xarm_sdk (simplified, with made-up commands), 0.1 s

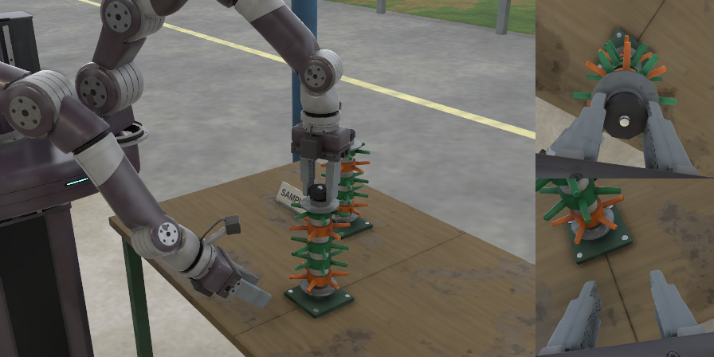R 429 278 87, 17 73 -66, 97 -22 0, 50. L 419 434 237, 0 0 -100, 92 39 0, 38. Base. Camera 1242 -243 731, -76 52 -40, 57 82 -2
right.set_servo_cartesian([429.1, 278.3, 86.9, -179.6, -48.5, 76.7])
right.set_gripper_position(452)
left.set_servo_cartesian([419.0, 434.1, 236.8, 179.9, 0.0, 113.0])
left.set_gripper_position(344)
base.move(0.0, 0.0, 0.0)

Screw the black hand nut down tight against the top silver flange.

right.set_servo_cartesian([429.0, 278.0, 87.1, -179.6, -48.6, 76.7])
left.set_servo_cartesian([420.7, 433.0, 237.5, 180.0, 0.0, 95.5])
left.set_gripper_position(254)
base.move(0.1, -0.1, 0.0)
